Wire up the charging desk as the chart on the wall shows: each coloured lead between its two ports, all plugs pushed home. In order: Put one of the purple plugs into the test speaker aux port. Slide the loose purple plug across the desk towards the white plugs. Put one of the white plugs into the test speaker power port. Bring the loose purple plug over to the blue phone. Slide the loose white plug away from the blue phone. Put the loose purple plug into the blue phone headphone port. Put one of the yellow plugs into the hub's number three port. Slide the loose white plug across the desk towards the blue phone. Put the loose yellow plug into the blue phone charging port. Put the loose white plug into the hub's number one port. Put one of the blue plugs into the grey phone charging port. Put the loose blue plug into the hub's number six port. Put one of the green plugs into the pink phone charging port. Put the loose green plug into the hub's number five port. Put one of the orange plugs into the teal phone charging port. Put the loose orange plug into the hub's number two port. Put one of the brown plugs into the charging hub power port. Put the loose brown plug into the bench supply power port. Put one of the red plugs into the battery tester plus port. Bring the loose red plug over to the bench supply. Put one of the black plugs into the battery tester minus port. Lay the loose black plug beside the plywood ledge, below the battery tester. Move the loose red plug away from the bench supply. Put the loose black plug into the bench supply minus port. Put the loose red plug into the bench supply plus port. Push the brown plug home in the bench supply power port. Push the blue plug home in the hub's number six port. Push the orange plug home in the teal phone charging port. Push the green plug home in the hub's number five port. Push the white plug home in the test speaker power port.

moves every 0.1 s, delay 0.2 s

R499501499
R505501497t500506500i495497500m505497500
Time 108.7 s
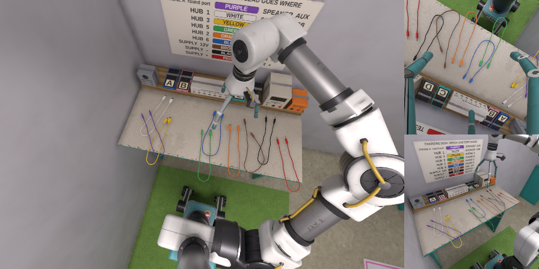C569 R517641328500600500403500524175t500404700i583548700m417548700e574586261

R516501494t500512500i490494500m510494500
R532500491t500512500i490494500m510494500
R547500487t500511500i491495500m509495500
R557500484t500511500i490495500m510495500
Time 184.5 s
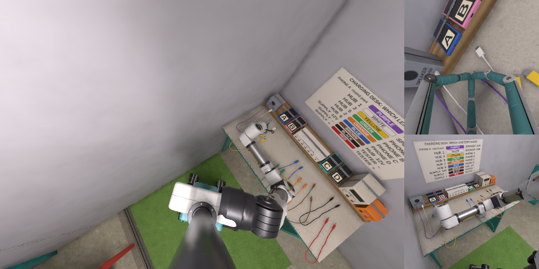C569 R610776377558569543445573459001t500493698i506503698m494503698e596731261

R532489521499505502500t500501500i499500500m501500500
R531494520499505501500t500503500i496498499m504498499
R529498518499504501500
R525500516499503501500t500499501i501501501m498501501
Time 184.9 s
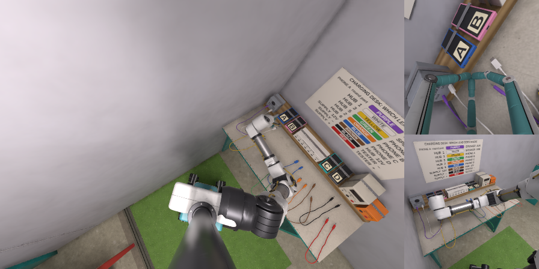C569 R621770384559571539441571461001t500492699i506504699m494503699e597727269

R519500512i502501501
R514501509
R507503504
R502505501
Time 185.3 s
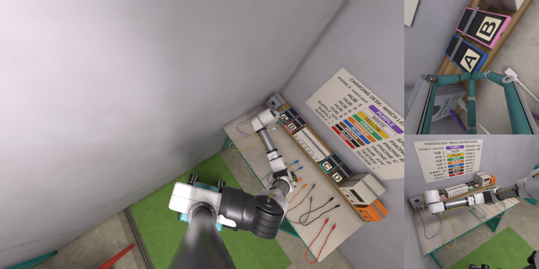C569 R630770389559572536438569463003t500492700i507504699m493504700e597725273

R497507498
R496507497500500500500
R497505498498500504500
R499501499495500508500
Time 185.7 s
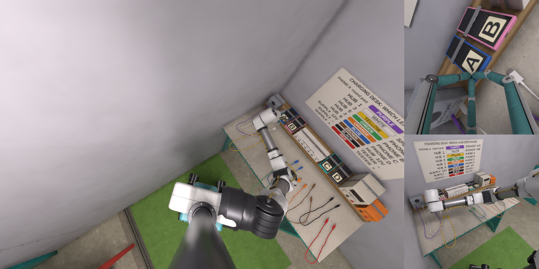C569 R631772390559572536438569463003t500492700i507504700m493504700e596725273

R501499501493500511500
R501499501493500512500t500498500i502503500m498503500
R500500500495500509500i503504500m498504500
Rm497504501
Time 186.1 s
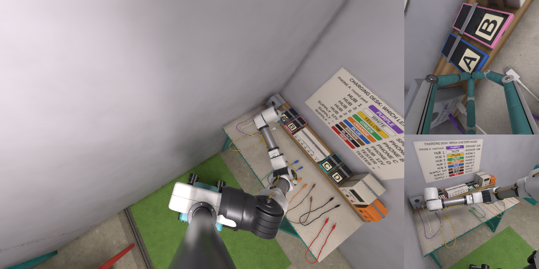C569 R631772390553579532433562459003t500492700i507503699m493502699e597723277

R498501499t500498500i505504501m495505501
R498501499t500497500i505504501m495504501
R497502499t500497500i505503501m494505501
R497502498i501500500m496502500
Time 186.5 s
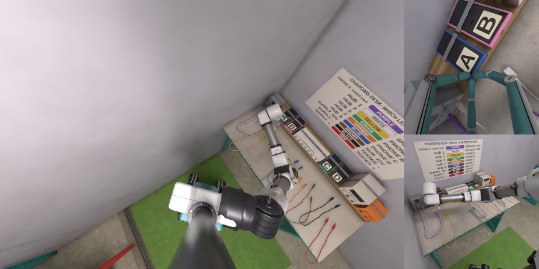C569 R630773390548583529429556457011t500489700i511507699m490506699e597722278

R497502498502500496500m500499500
R497503497505500491500i498498500
R497505497507499488500i499499500m502498500
R497505498508499487500
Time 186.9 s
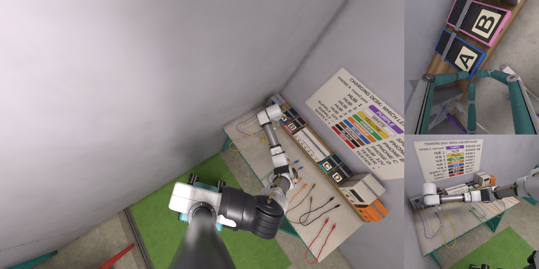C569 R630773389550582530430558458017t500486700i513508700m486508700e597723276

R497503498506499490500
hold
hold
hold
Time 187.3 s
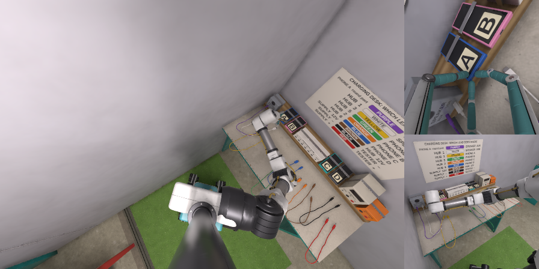C569 R630774389559572536439569462015t500486700i512507700m488507700e596726272

hold
R494496496t500497500i502501500m498501500
R488491493
R478481486
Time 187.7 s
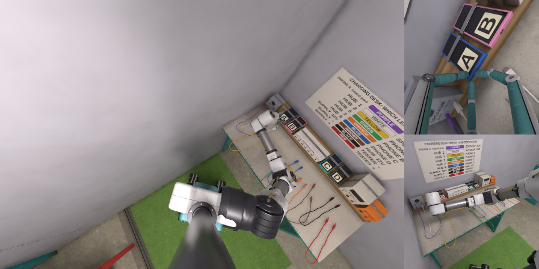C569 R629774389560571537440570462016t500486700i513507700m488507700e596726272

R470474479501499499500
R460473472501498498500
R453478467502498497500
R447487464502498497500
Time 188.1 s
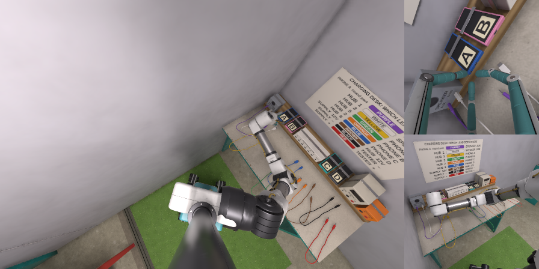C569 R621767383560570538441571462020t500483700i514508700m486508700e597727268

R445495463502499497500
R445503463501499497500
R449507464501499497500e485517481
R457510470
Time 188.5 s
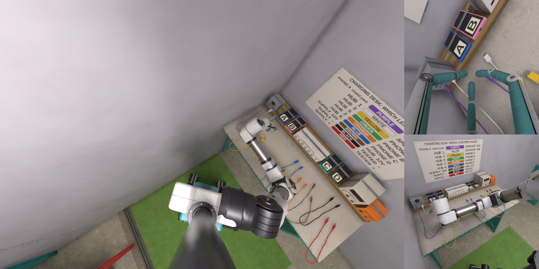C569 R604763372561567541444574463020t500483700i514508700m486508700e595732261

R468510478501499499500
R480507487
hold
hold
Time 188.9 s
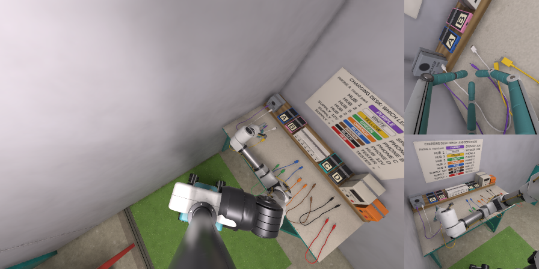C569 R592766364562566543445575463020t500483700i514508700m486508700e591736256

hold
hold
R506506504499499500500
R515512510499497501500
R527520519498496502500
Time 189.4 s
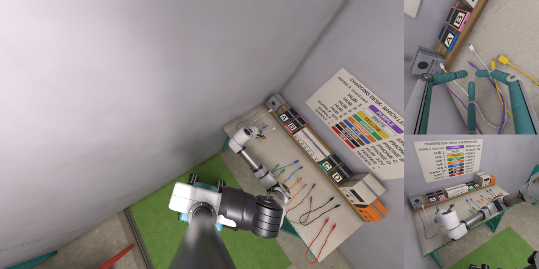C569 R592767364562566543445575463020t500483700i514508700m486508700e591736256

R534526524497495503500
R537530527498495502500
R536532526
R527532519500498501500
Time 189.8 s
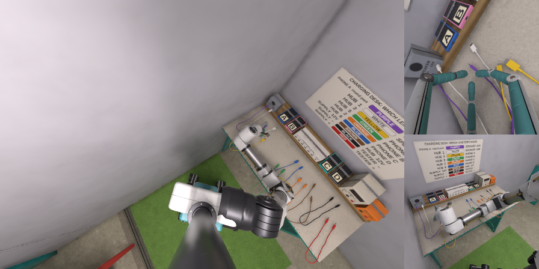C569 R602774371558569544446573458020t500483700i514508700m486508700e595733257

R516529511500499501500
R506522505
R501514501t500504500i497498500m503499500
R499507500t500506500i495497500m505497500
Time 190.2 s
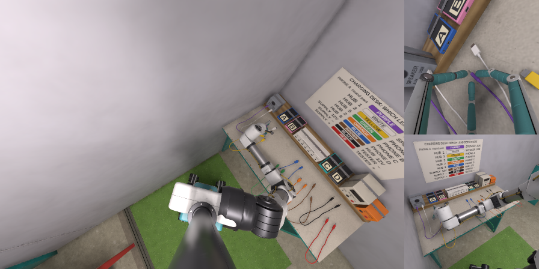C569 R609784376557569544446572457020t500483700i514508700m486508700e595733258

R499505499t500506500
R499504499t500505499i496499500m504499500
R499504499t500505498i494499498m505499498
hold
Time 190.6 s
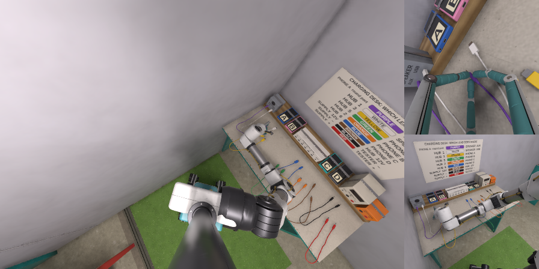C569 R609786377557569545446572457007t500490700i510503699m490503699e595733258

Rt500503499i494500498m505500498
Ri495500499m505500499
hold
hold
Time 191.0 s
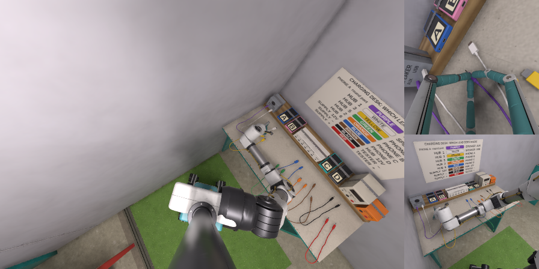C569 R609786377557569545446572457004t500493699i509502699m491502698e595733258

R499500499
R499499499
R499497499
R499496499
R499493499i494499499
R499492499
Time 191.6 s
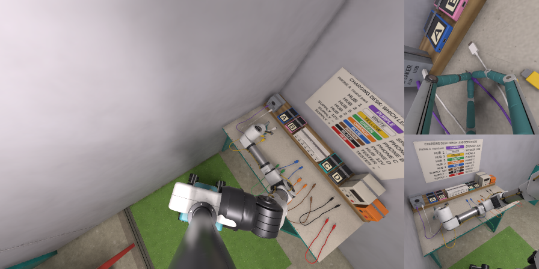C569 R609785376557569545446572457003t500494698i508503699m492503699e595733258

R499490499
R499489500t500497501i501502500m499501501
Rt500498501i501501500
Ri501501501
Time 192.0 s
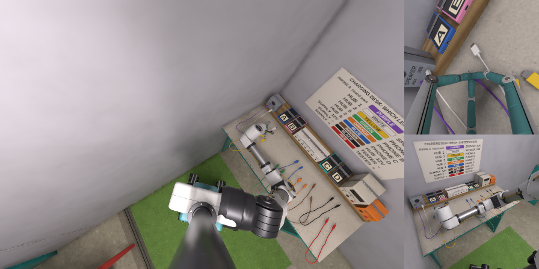C569 R609782376557569545446572457001t500493698i506503699m493503698e596732258

R499499499
hold
hold
hold
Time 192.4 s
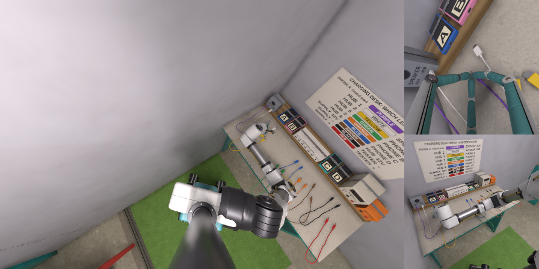C569 R609781376557569545446572457004t500492699i507504700m493504699e596732258

R499499499
hold
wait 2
R499499501501507504500t500497500i503502499m498502500
R499498502501513508500t500491500i508504499m493505500
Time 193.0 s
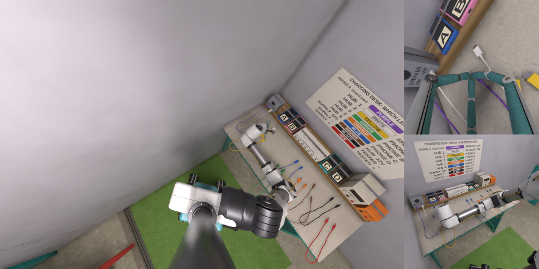C569 R609781376557569545446572457004t500492699i507504700m493504699e596732258

R498498503502519511500t500491500i508504500m492505500
R499498503501521512500
R499498503501521512500
R500498503501521512500
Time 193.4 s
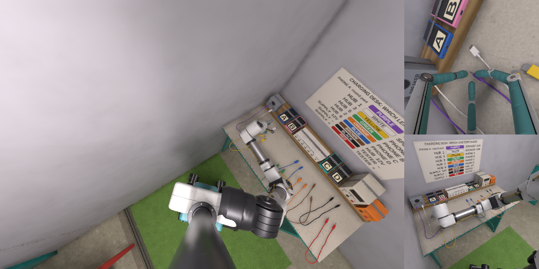C569 R609781376556575536432566469022t500483699i515508699m485509699e592734263

R500498503502521512500
R500498503502522512500
R500498502501522512500
R500498502501522512500
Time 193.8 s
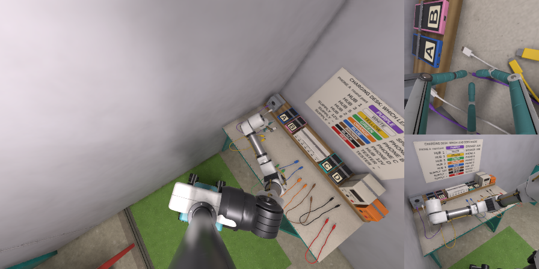C569 R609781377552582524418556488023t500482699i515508699m484509699e586734271

R501498502501522511500
R501498502501521512500
R501498502501521512500
R501498501502521512500
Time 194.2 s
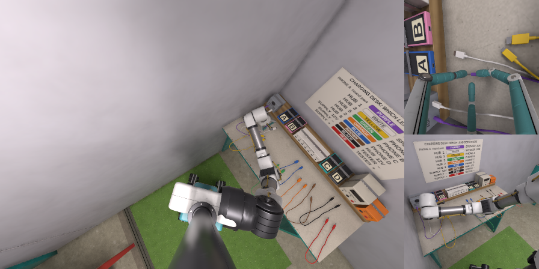C569 R609780377545589513411544511023t500482699i515508699m484509699e580733278

R501498502502522512500
R501498501502522512500
R501498502501521512500
R501499501501521512500
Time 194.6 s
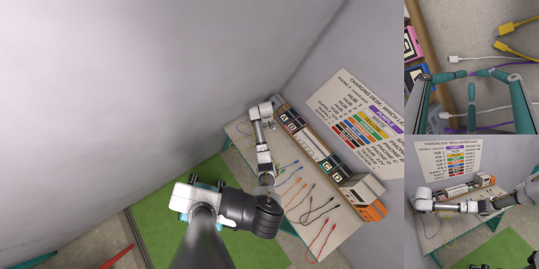C569 R609780377534594505411530534023t500482699i515508699m484509699e577731285

R502498501501521512500
R502499500501522512500
R502498501502522511500
R501499501502521512500
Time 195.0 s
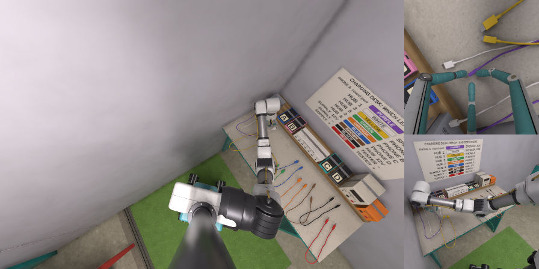C569 R610780377520598499419518556023t500482699i515508699m484509699e575728290

R502498501502521512500
R502499500501520511500
R501499500501515508500
hold
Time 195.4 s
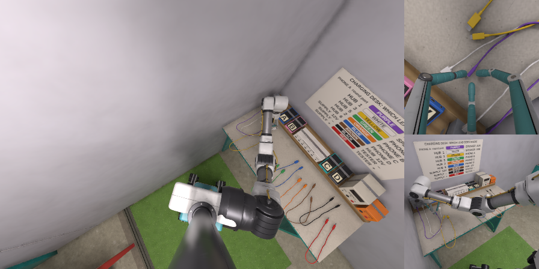C569 R609780377506600497433506574023t500482699i515508699m484509699e574725294

R499500499
hold
hold
R499508498t500501499i497499499m502499499
